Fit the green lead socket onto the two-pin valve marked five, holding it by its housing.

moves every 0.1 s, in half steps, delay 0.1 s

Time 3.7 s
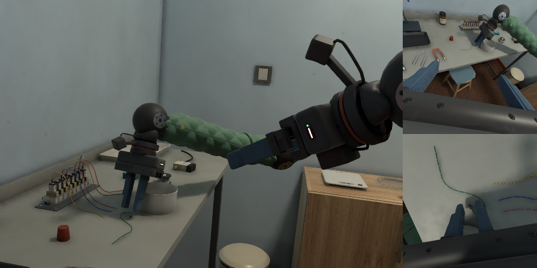C510 R463590458487594468408500539022e570567547 L522532373442548566572492569110e644578287

R504496503
R505494504
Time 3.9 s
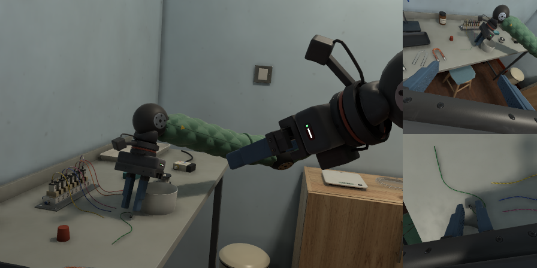C510 R463591458487594468408500539022e571568547 L522532373442548566572492569110e644578287

hold
hold
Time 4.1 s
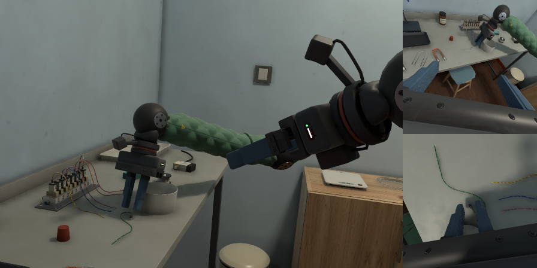C510 R463590458487594468408500539022e571568548 L522532373442548566572492569110e644578287

L503496501
R502498499500500500494
R500502496
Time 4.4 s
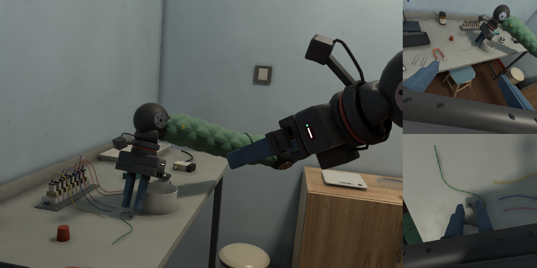C510 R463590458487594468408500539022e571568548 L522531373442548566572492569110e644578287

R498508492
R498512492
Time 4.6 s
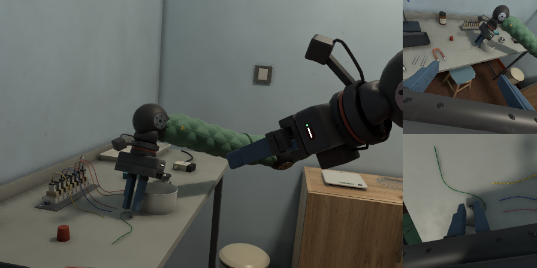C510 R463591457487594469408500539016e571568547 L522531373442548566572492569110e644578287

R499512494
R501510497e498506480
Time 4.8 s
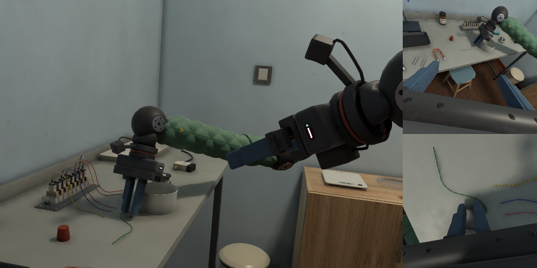C510 R463593456487594468408500539016e570568546 L522531373442548566572492569110e644578287

R503508501
R503506501
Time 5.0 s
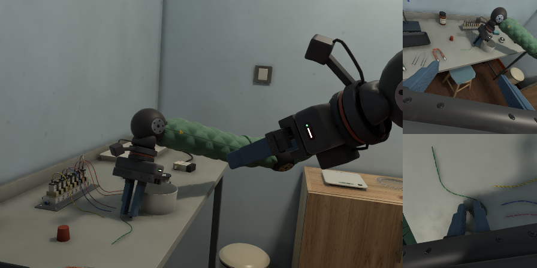C510 R462594456487594469408500539016e571568545 L522531373442548566572492569110e644578287

R503504501
hold
